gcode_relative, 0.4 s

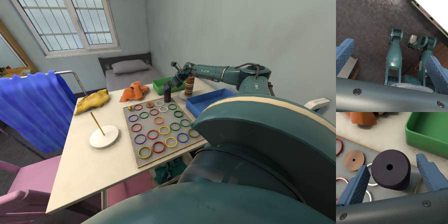R 532 -583 123, 70 11 -71, 17 -99 1, 72. L 351 225 343, 0 0 -100, 0 -100 0, 110. Base. Head -50 41. Camera 84 -64 490, 49 -58 -65, -76 -65 0

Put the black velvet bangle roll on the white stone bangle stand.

T1 G91 G1 X0.0 Y-0.1 Z0.0 A0.4 B0.3 C0.0 S37.8
